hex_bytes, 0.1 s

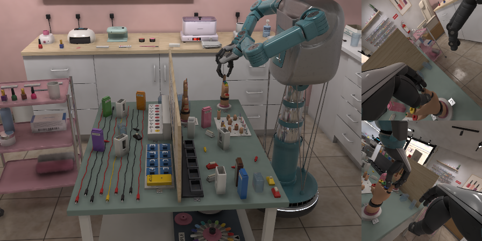R 263 714 2173, -26 89 -37, -82 -41 -40, 58, tips 15 10 124, 21 83 125, 4 83 125. L 253 732 2025, -1 100 0, 100 1 6, 19, tips 15 -30 124, 21 -63 125, 4 -64 126. Base. Camera 921, 0 45 89, 100 0 0

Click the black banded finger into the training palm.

8008008008008008006418008008008008008008008008007FE7F87E8800800800CDF800800800800800800800800800800800800
